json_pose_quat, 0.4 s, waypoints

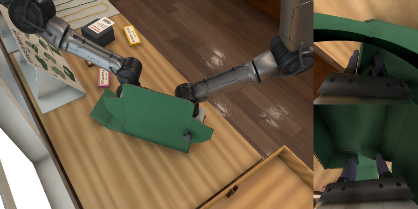R 140 -72 81, 13 6 -99, 89 43 14, 50. L 62 153 45, -7 24 -97, 27 -93 -25, 36. Base. Camera 551 313 858, -50 -33 -80, -57 82 2
{"right": {"position": [0.140, -0.072, 0.081], "rotation": [0.038, 0.529, 0.845, 0.060], "gripper": 0.050}, "left": {"position": [0.062, 0.153, 0.045], "rotation": [0.124, -0.982, -0.139, 0.016], "gripper": 0.036}, "base": [0.000, 0.000, 0.000]}

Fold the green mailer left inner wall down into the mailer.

{"right": {"position": [0.140, -0.073, 0.074], "rotation": [0.038, 0.530, 0.845, 0.060], "gripper": 0.051}, "left": {"position": [0.057, 0.169, 0.028], "rotation": [0.173, -0.975, -0.138, 0.024], "gripper": 0.035}}
